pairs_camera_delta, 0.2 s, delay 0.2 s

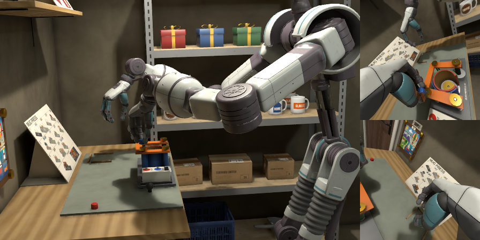R -289 -10 1965, 3 98 22, -86 13 -49, 34, tips 21 31 153, 34 85 155, 9 85 155. L -153 72 1723, 1 98 21, 71 14 -69, 14, tips 22 -39 153, 33 -73 155, 9 -73 155. Base. Camera 623, -3 -98 -22

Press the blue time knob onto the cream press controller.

R: position x=+0 y=+0 z=+0 rotation rx=+0.1 ry=+0.0 rz=+0.0 grip=+1 thumb thumb_x=+0 thumb_y=+0 thumb_z=+0 index index_x=+0 index_y=+0 index_z=+0 middle middle_x=+0 middle_y=+0 middle_z=+0 | L: position x=+62 y=+59 z=-41 rotation rx=-0.5 ry=-17.9 rz=-4.5 grip=-14 thumb thumb_x=+0 thumb_y=-5 thumb_z=-1 index index_x=-1 index_y=+2 index_z=-1 middle middle_x=+0 middle_y=+3 middle_z=-1 | base forward=+0 left=+0 turn_left=+0.0
